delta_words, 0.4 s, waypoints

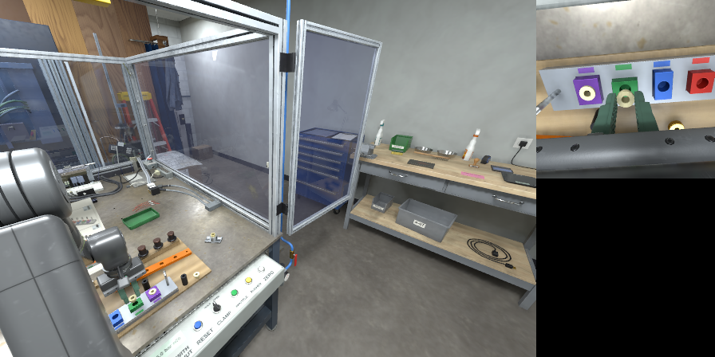R -445 624 435, 0 100 0, -67 0 -74, 21. Base. Camera 707, 0 42 91, 100 0 0

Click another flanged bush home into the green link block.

R right 1 down 12 close 9 B500500500
